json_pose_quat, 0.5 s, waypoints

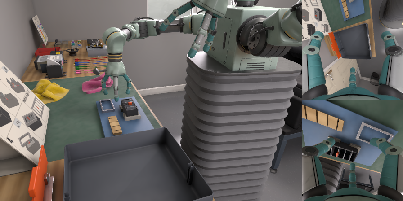R 518 -74 106, 1 7 -100, 0 -100 -7, 96, tips 0 -57 147, 48 28 146, -48 28 147. L 308 249 394, 40 -16 -90, -85 -43 -30, 142, tips 0 82 147, 71 -41 147, -71 -41 147. Base. Camera 489 844 513, -12 -89 -44, -99 13 1
{"right": {"position": [0.518, -0.074, 0.106], "rotation": [0.033, -0.999, 0.001, -0.007], "gripper": 0.096, "thumb": [0.000, -0.057, 0.147], "index": [0.048, 0.028, 0.146], "middle": [-0.048, 0.028, 0.147]}, "left": {"position": [0.308, 0.249, 0.394], "rotation": [0.043, -0.818, 0.530, -0.219], "gripper": 0.142, "thumb": [0.000, 0.082, 0.147], "index": [0.071, -0.041, 0.147], "middle": [-0.071, -0.041, 0.147]}, "base": [0.000, 0.000, 0.000]}

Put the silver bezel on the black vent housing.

{"right": {"position": [0.574, -0.120, 0.094], "rotation": [0.014, -0.995, 0.095, -0.005], "gripper": 0.098, "index": [0.050, 0.028, 0.146], "middle": [-0.050, 0.028, 0.147]}, "left": {"position": [0.307, 0.249, 0.394], "rotation": [0.044, -0.818, 0.530, -0.219]}}
